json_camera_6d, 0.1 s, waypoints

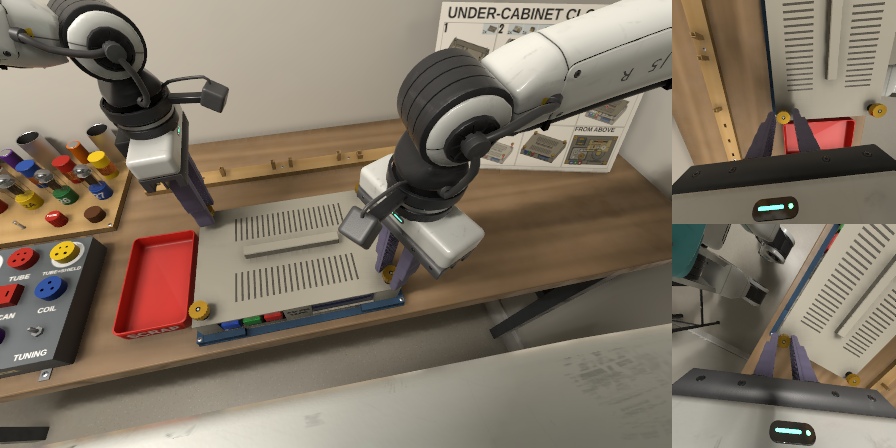R 79 69 414, 0 57 82, -56 -68 47, 22. L -218 -24 478, 0 57 82, 27 79 -55, 31. Base. Head -10 55. Camera 464, 0 -57 -82
{"right": {"position": [0.079, 0.069, 0.414], "rotation": [-0.827, 0.459, -0.325, -0.562, -0.678, 0.473], "gripper": 0.022}, "left": {"position": [-0.218, -0.024, 0.478], "rotation": [0.963, -0.224, 0.153, 0.271, 0.790, -0.550], "gripper": 0.031}, "base": [0.000, 0.000, 0.000], "head": [-0.173, 0.961]}

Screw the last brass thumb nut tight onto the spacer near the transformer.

{"right": {"position": [0.080, 0.069, 0.413], "rotation": [-0.820, 0.467, -0.331, -0.572, -0.673, 0.470], "gripper": 0.031}, "left": {"position": [-0.218, -0.025, 0.478], "rotation": [0.965, -0.217, 0.148, 0.263, 0.792, -0.552], "gripper": 0.003}, "base": [0.000, 0.000, 0.000], "head": [-0.173, 0.955]}
